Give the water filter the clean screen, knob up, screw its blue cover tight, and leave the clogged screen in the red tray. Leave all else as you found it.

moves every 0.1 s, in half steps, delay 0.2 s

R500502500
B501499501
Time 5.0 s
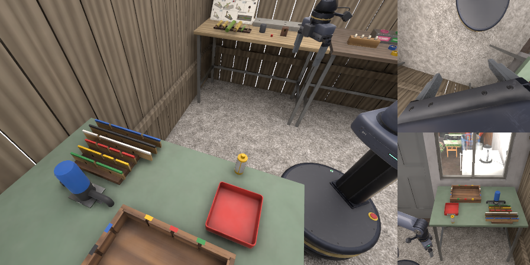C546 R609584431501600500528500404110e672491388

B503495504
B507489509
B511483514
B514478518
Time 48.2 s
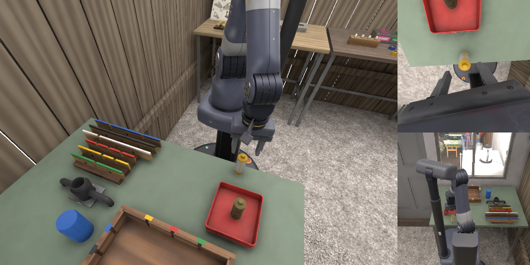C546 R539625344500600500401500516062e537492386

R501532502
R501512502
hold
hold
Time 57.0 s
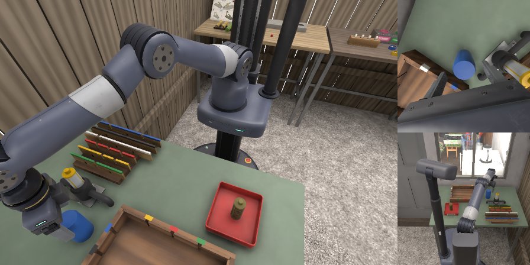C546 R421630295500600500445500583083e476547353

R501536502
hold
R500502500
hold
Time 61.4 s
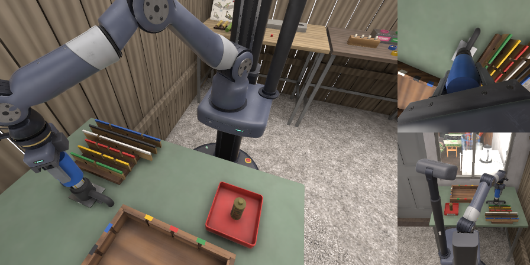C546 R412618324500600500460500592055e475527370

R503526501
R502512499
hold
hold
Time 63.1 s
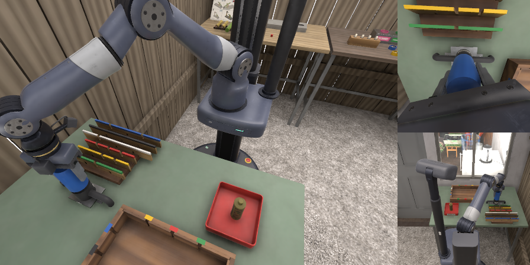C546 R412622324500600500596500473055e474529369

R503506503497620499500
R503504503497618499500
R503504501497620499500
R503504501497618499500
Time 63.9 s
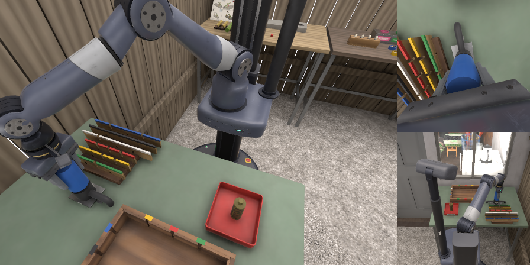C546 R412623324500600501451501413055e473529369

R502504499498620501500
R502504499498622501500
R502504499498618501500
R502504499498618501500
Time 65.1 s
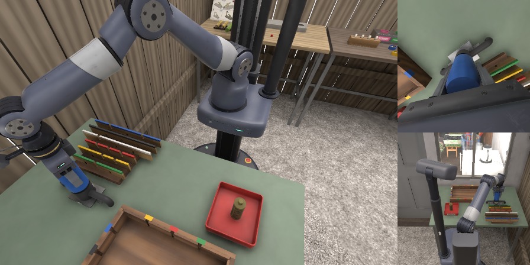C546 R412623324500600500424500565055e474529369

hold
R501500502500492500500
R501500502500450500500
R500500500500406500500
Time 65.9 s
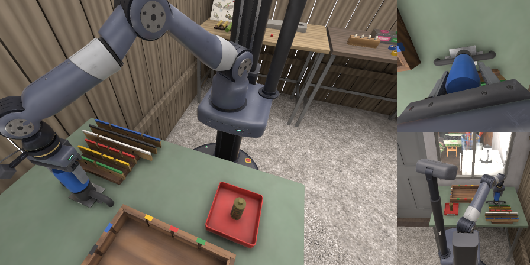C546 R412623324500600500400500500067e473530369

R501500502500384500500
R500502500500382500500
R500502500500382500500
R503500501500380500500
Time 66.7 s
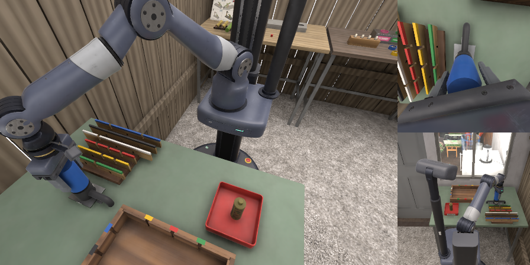C546 R412623324500600500522500402067e474529369

R501502502500382500500
R501502502500380500500
R500500500500382500500
R500500500498384501500
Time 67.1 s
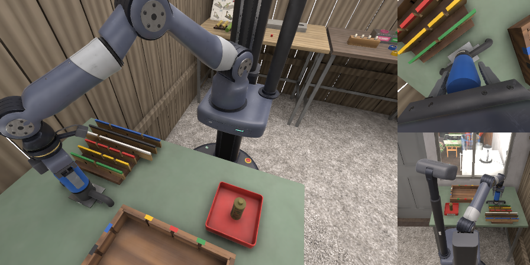C546 R412623324500600500590500456067e474529369

R500502500498382501500
R501502502501382502500
R501502502501380502500
R500500500501380502500
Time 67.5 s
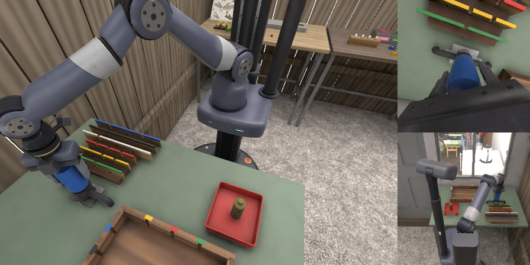C546 R412623324500600500591500542067e473529369

R500500500500382500500
R503502501500384500500
R501502502498382501500
R500500500498390501500
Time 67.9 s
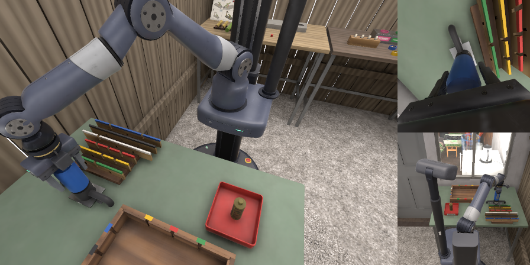C546 R412623324500600500524500597067e473529369

R500500500500430500500
hold
R501502502500496500500
hold
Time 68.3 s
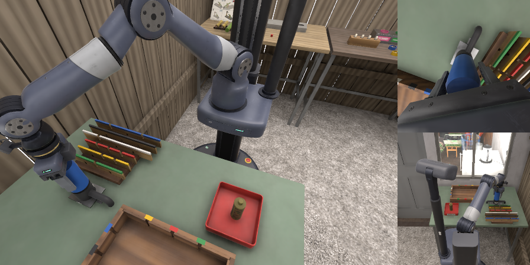C546 R412623324501600500461500592067e473529369

hold
R502502499501500502460
R502502499501500502460
R500500500500500500460
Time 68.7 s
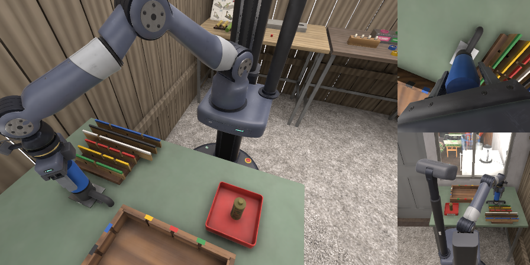C546 R412623324500600500460500592067e474529369

R501500502499500498460
R500500500500500500490
R500500500500500500490
R500500500499508498490
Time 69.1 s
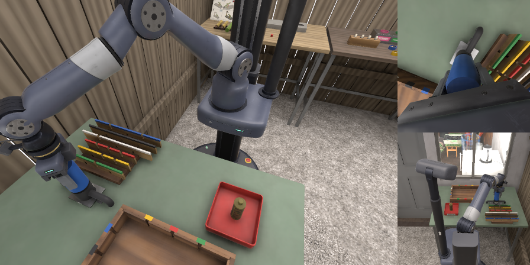C546 R412623324500600500460500592055e474529369

R500500500499550498500
R500502500499596498500
R500502500499616498500
R501502502499618498500
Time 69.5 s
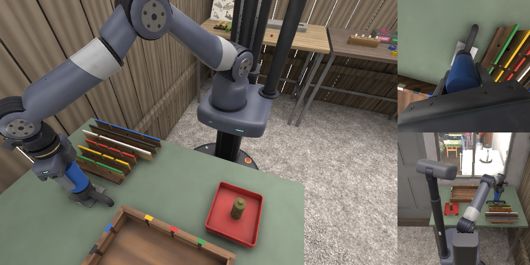C546 R412623324500600500496500600055e474529369

R501502502497618499500
R501502502497618499500
R501502502497618499500
R501502502497618499500
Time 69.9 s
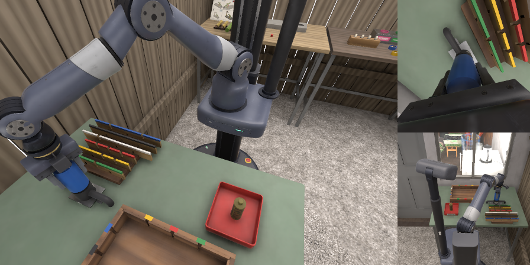C546 R412623324500600501575500566055e474529369

R501502502497618499500
R501502502497618499500
R501502502497618499500
R501502504498618501500
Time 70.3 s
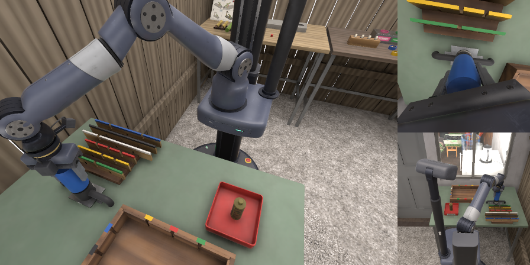C546 R412623324500600501598500482055e473530369

R501502504498618501500
R503502503498618501500
R503502501498618501500
R503504501498620501500
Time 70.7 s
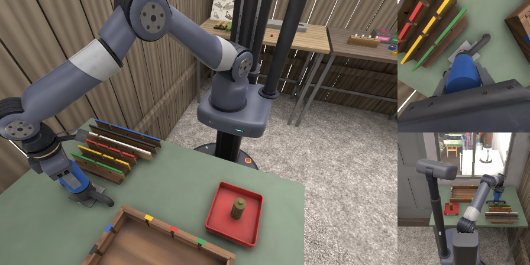C546 R412624324500600501548500412055e473530369

R503504501498618501500
R503504501498618501500
R503504501498618501500
R503504501498620501500
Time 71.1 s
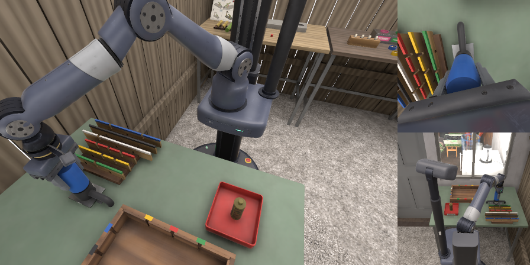C546 R412624324500600500461500408055e473530369

R503504501498620501500
R503504501500620500500
R502504499500618500500
R502504499500618500500
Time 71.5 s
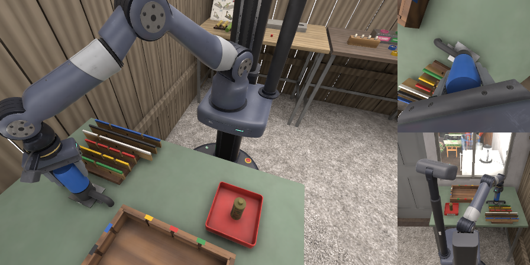C546 R412624324500600500403500474055e473530369

R502504499500618500500
R502504499500610500500
R502504499500568500500
R500504500498526501500
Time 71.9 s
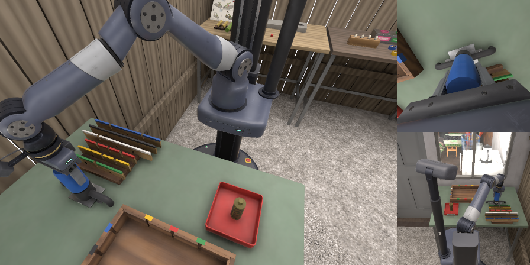C546 R412624324500600500417500556055e473530369

hold
hold
R500504500500498500512
hold
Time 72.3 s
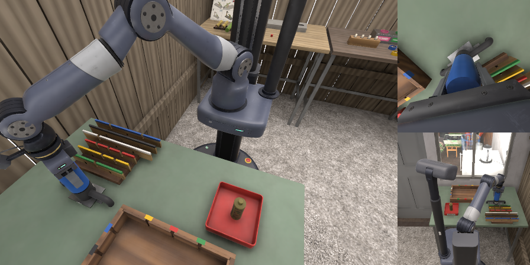C546 R412624324500600500425500566055e473530369

hold
R501500502498500501500
R501500502498492501500
R500500500500450500500
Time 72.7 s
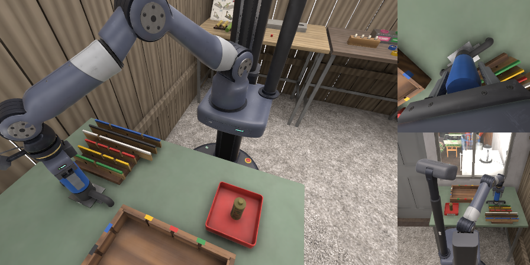C546 R412624324500600500424500565067e473530369

R500502500500406500500
R500502500500386500500
R501502502500384500500
R503502501500384500500
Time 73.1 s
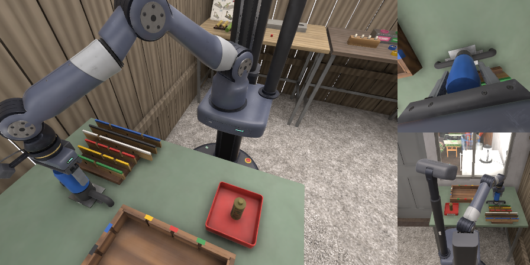C546 R412624324500600500401500512067e473530369

R503500501498382501500
R500500500498380501500
R500502500501382502500
R500502500501382502500
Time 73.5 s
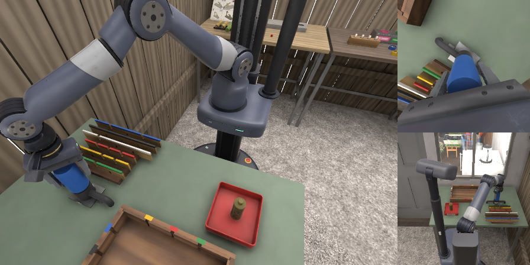C546 R412624324500600500429500430067e473530369

R501500502500380500500
R501500502500382500500
R500502500500382500500
R500502500500382500500
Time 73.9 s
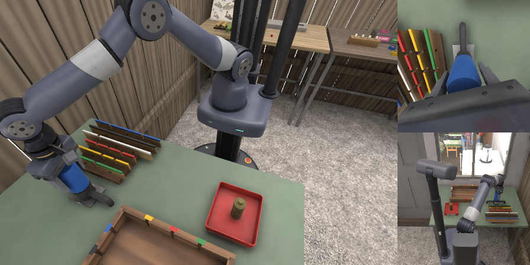C546 R412624324500600500510500400067e473530369

R501502502500382500500
R501500502499380503500
R501500502499382503500
R502500499500382500500
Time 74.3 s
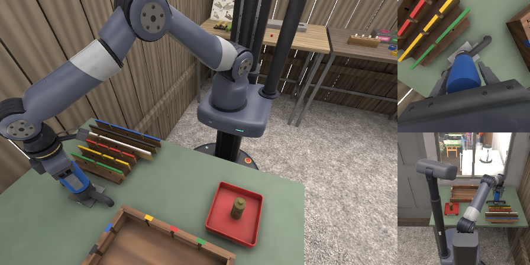C546 R412624324500600500584500446067e473530369

R500502500500382500500
R500502500501382502500
R501502502501382502500
R503500501500382500500
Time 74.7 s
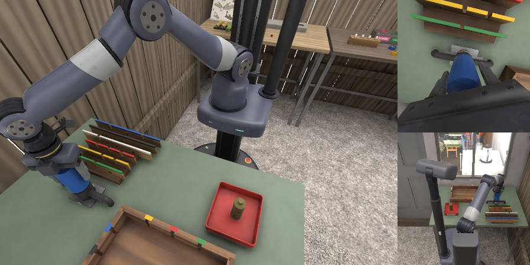C546 R412624324500600500595500532067e473530369

R501500502500382500500
R500502500500384500500
R500502500500382500500
R500502500498382501500
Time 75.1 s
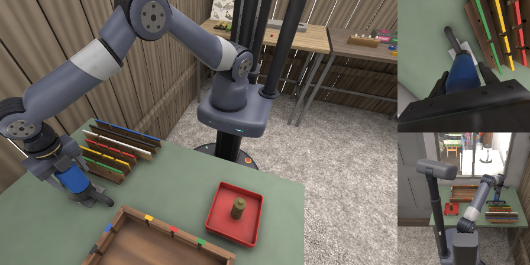C546 R412624324500600500535500594067e473530369

R501500502499390503500
R501500502501430502500
R502500499500476500500
hold
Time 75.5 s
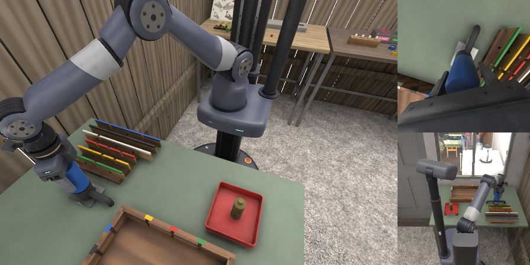C546 R412624324500600500462500593067e473530369

R501502502
hold
hold
hold
R501502502
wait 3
R500502500500500500460
R500502500500500500460
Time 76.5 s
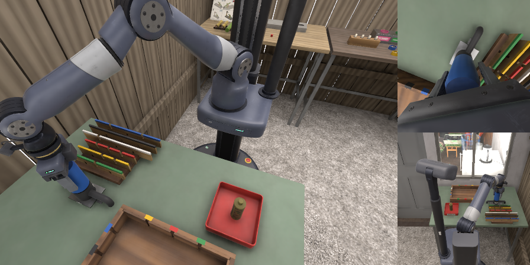C546 R412624324500600500461500592067e473530369

R500502500500500500460
R501500502500500500460
R501500502500500500490
R501500502500500500490
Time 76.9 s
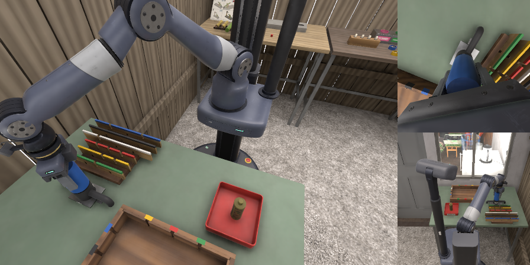C546 R412624324500600500461500592055e473530369

R501502502500526500490
R501502502500574500500
R501502502500606500500
R501502502500618500500
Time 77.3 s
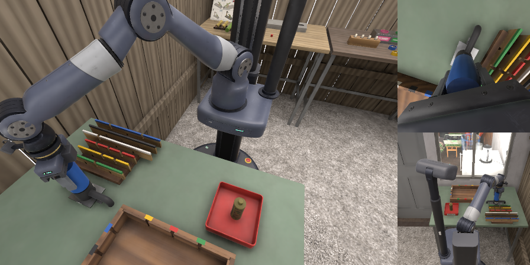C546 R412624324500600500485500599055e473530369

R501502502499618498500
R501502502499620498500
R501502504499618498500
R501502504499618498500
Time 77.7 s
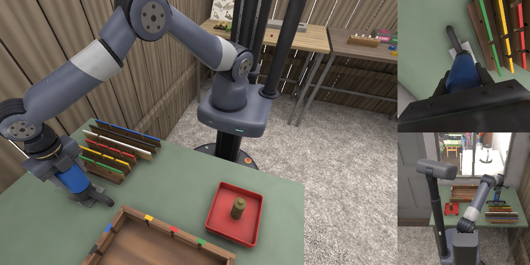C546 R412624324500600500568500573055e473530369

R501502504499618498500
R501502504499620498500
R501502504499620498500
R501502504497618499500
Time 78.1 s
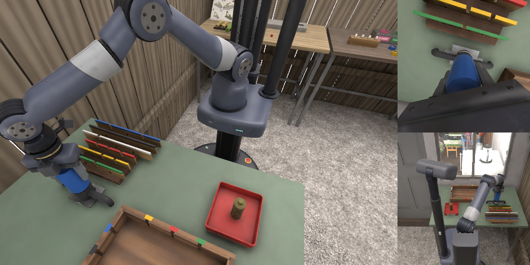C546 R412624324500600501600500493055e473530369

R501502504497616499500
R501504504497620499500
R501504504497620499500
R501504504497618499500
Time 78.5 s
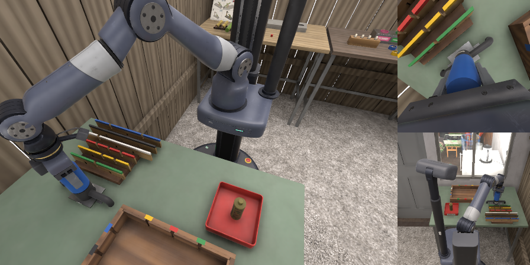C546 R412625324500600501556501417055e473530369

R501504504497620499500
R501504504497618499500
R503504501497616499500
R503504501498618501500
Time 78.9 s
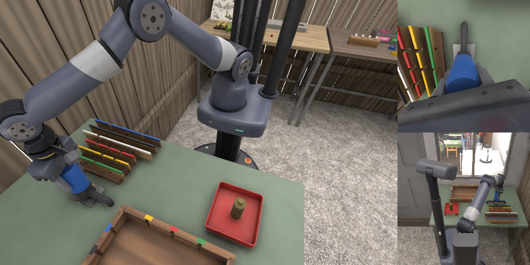C546 R412625324500600501470501404055e473530369

R501504502498618501500
R501504502498616501500
R501504502498618501500
R501504502498618501500
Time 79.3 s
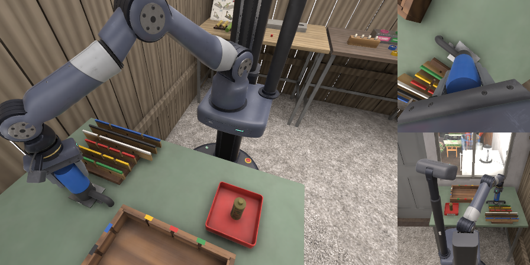C546 R412625324500600501407500463055e473530369

R501504502498620501500
R501504502498618501500
R501504502498592501500
R501504502498544501500
